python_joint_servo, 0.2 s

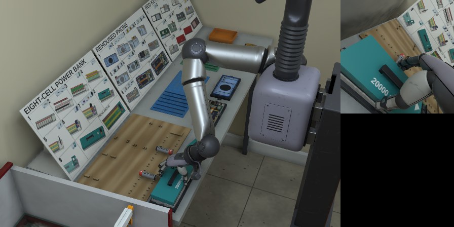R joints 100 -10 51 118 47 79 -36, 333 112 41, 6 1 -100, 100 -1 6, 72, tips 13 -2 104, 20 83 105, 5 83 105, -8 36 47. Torso joints 827. Base. Camera -64 1010 1065, 33 -72 -61, -92 -40 -1
arm.servo_j([1.753, -0.178, 0.883, 2.065, 0.826, 1.379, -0.627])
arm.gripper.move(0.072)
arm.move_thumb(0.013, -0.002, 0.104)
arm.move_index(0.020, 0.083, 0.105)
arm.move_middle(0.005, 0.083, 0.105)
arm.move_ring(-0.008, 0.036, 0.047)
torso.move(0.827)
base.move(0.000, 0.000, 0.000)

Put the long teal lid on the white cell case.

arm.servo_j([1.752, -0.144, 0.890, 2.055, 0.852, 1.319, -0.670])
arm.gripper.move(0.057)
arm.move_thumb(0.015, 0.038, 0.099)
arm.move_index(0.019, 0.061, 0.106)
arm.move_middle(0.005, 0.063, 0.104)
